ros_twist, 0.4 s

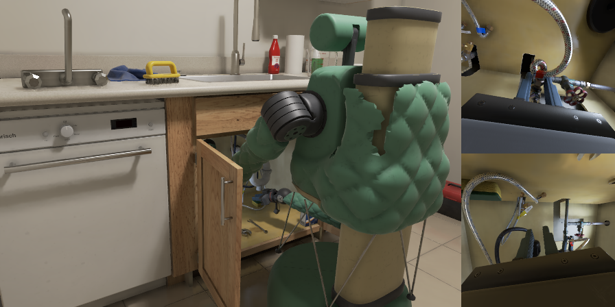R 723 -130 119, 92 24 -32, -32 93 -20, 20. L 927 87 196, 0 9 -100, 1 100 9, 25. Base. Camera -732 950 906, 82 -51 -28, -53 -85 1

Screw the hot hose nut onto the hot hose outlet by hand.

right_twist: {linear: {x: 0.000, y: 0.000, z: 0.000}, angular: {x: 0.00, y: 0.00, z: 0.00}}
right_gripper: {position: 0.020}
left_twist: {linear: {x: 0.001, y: 0.003, z: 0.000}, angular: {x: -1.73, y: -0.04, z: -0.01}}
left_gripper: {position: 0.009}
cmd_vel: {linear: {x: 0.000, y: 0.000}, angular: {z: -0.003}}
